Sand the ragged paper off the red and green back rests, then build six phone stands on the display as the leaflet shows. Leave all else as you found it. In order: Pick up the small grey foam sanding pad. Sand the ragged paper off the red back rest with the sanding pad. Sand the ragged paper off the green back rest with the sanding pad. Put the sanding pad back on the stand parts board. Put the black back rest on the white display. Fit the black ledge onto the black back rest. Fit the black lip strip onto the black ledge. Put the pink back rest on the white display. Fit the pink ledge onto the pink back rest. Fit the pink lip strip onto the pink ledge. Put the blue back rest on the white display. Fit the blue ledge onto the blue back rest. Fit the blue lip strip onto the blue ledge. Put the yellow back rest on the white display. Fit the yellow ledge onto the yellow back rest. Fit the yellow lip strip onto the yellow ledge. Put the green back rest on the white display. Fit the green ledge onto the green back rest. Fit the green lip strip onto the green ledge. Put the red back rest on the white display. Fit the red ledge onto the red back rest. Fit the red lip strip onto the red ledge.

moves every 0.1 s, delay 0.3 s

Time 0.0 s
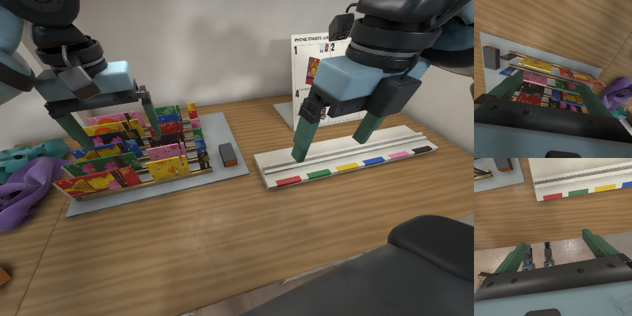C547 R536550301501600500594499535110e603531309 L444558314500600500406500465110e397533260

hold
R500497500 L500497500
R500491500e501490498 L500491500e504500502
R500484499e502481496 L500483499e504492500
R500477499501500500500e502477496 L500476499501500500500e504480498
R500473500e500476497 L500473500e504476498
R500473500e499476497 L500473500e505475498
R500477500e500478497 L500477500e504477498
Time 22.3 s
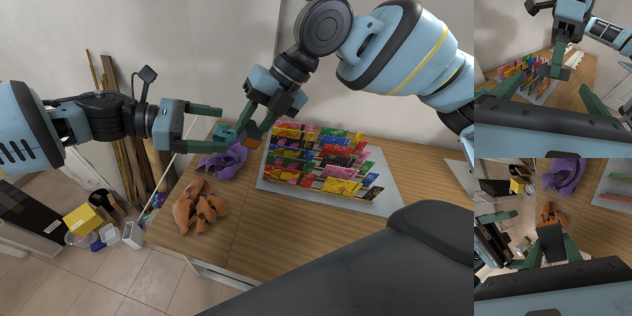C547 R504564327453588493587548513039e601538313 L494560325596524513514500401110e393528260

L519505503
L518504502e512501508
L516504501e511500507
L509502501
hold
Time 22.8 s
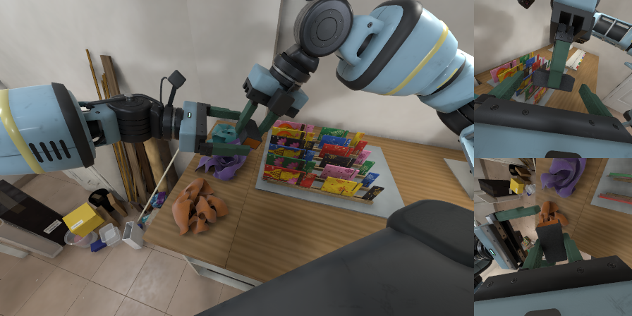C547 R504564327453588493587548513039e601538313 L504563326596525513513500401110e399530265

hold
L499500500499500500460
L500500500499500500460
L500500500500500500460
L500500500500500500460
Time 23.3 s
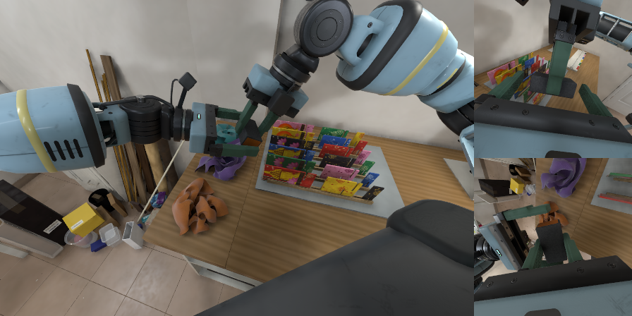C547 R504564327453588493587548513039e601538313 L507563326596525513514500401109e401530266

L500500500500500500460
L500500500500500500490
L500500500500500500490
L500500500500500500490
hold
hold
R500500500500500500526
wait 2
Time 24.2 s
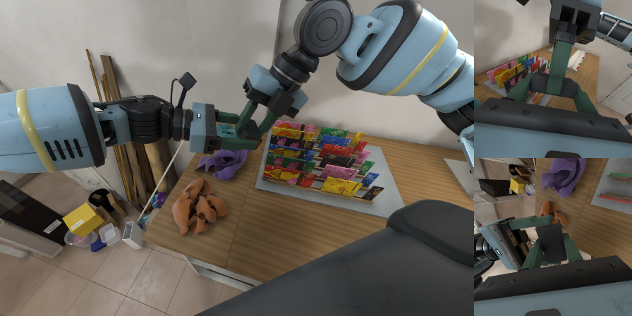C547 R504564327453588493587548513039e601538313 L507563326596525513514500401074e401530266

hold
R501498500
R507487501
R514476502500500500461
R520473503501498500500 L500500500
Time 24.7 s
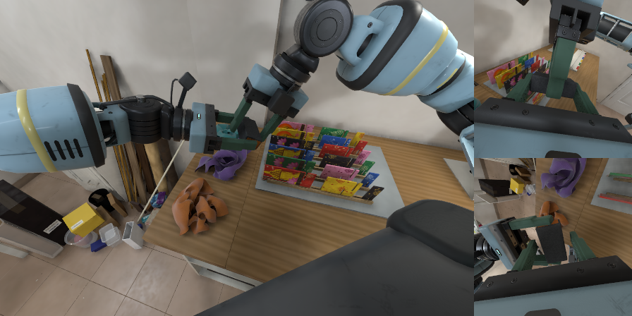C547 R504564327453588493587548513065e601538313 L507563326596525513514500401074e401530266

R522478504502495498500
R517493505503490496500
R511508504504485495500 L499500500501500500500
R508519503504483494500 L497500501504501502500
R508523504505483494500e497503502 L495499501508503504500
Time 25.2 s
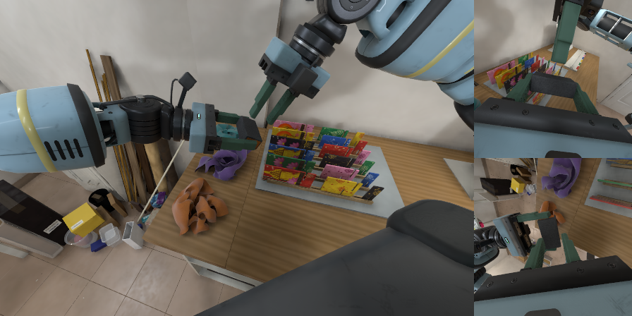C547 R513553329455589493587546519026e604535311 L507563327596525513514500401074e401530266

R509524504506483494500 L492497501511505506500
R510523504506483494500 L490497501514505507500
R510524505505483494500 L489497501515506508500
R509523505505483494500 L490497502515506508500
R509523505505483494500 L490497502515506508500
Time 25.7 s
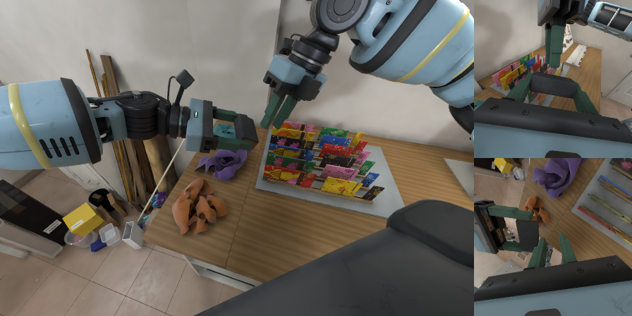C547 R518564331468594489580533550026e603537312 L504563327595530512508514401074e400527265

R509523505505483494500 L490497502515505508500
R509523505505483494500 L489496502515505508500e499487495
R509523505506484494500 L489497502514506508500e500488496
R509522505506484494500 L489497503515506508500e499490496
R508521505505483494500 L489497503515506508500
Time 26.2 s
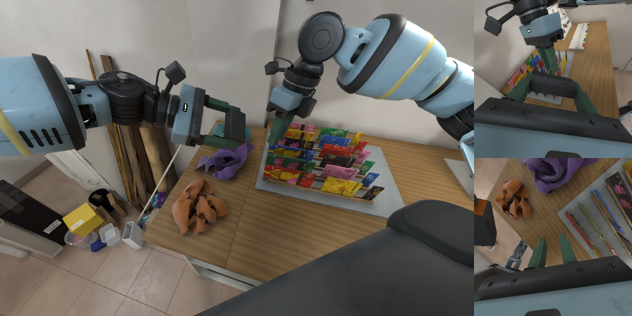C547 R523577333483598490562519576026e602542313 L498561328591540512493543410074e400521263

R507518505505483494500 L489497502515506508500
R506515504505484494500 L489497502515505508500
R505519503504488495500 L490496502515505508500
R505525503503492497500e502505499 L489497503515506508500
R504527503 L489497503515506508500
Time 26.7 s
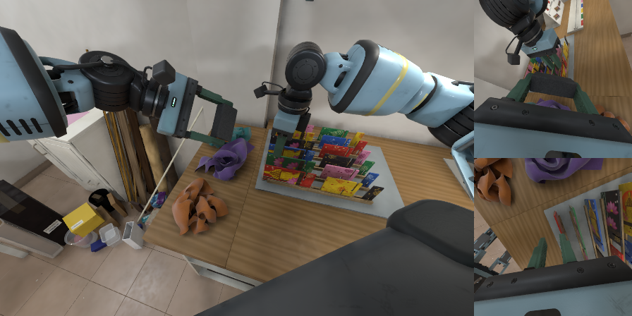C547 R527588336496600497535504593026e601545313 L492560329585550515475564427074e398516260

R503524502 L489496503515506508500
R501514501500500500500 L490496503515506508500e497491493
R500504500 L490497503515505508500e497491493
L489496503515505508500e495494493
L488496503515506508500e494496493
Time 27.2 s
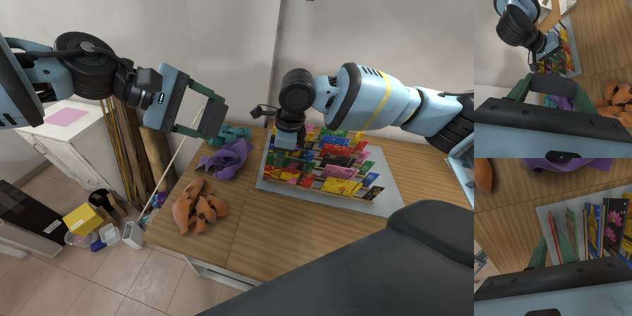C547 R530601337500600500526500597026e602548313 L486557331579557522458577452074e396512257

L489496503515506508500e495495493
L489496503515506508500e496494493
L489495503515505507500e495495493
L490496503513505507500e495497494
L492497502511504506500e497496495
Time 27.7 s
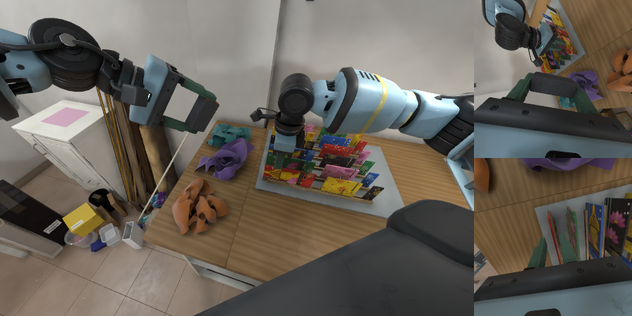C547 R530601337500600500525500597026e602548313 L480555332573561531442579481074e394509253

L495497502508503504500
L497498501504502502500
R500500500 L499500500
L500501500500500500500
hold
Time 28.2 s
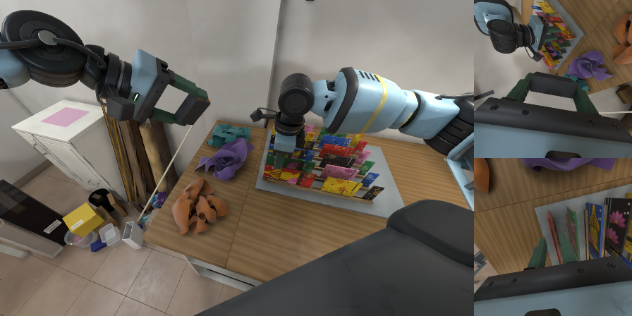C547 R530601337500600500525500597026e602548313 L475553334569561538433574502074e392508251

R500502500
R500509500
R500517501
R500521501
R500522500
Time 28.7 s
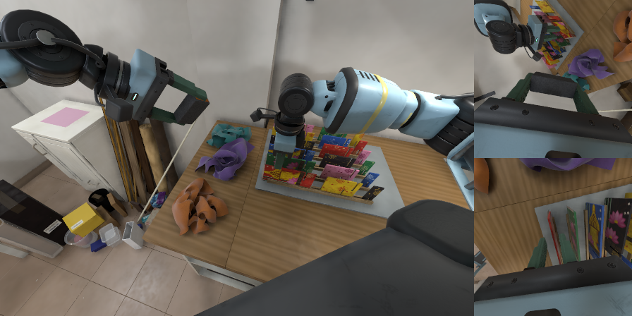C547 R529602338500600500526500597026e602549313 L475554334569561538433574502074e392508251

R499522500
R500522500
R500520500
R500517500
R500510500
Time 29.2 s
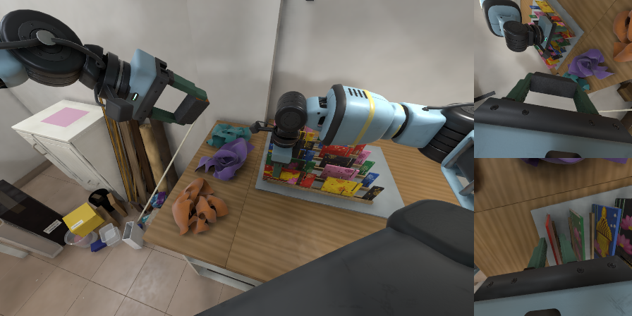C547 R529614338500600500525500597026e601554312 L475554334569562538433574502074e392508251

hold
hold
R500499500500500500474
hold
R500500500
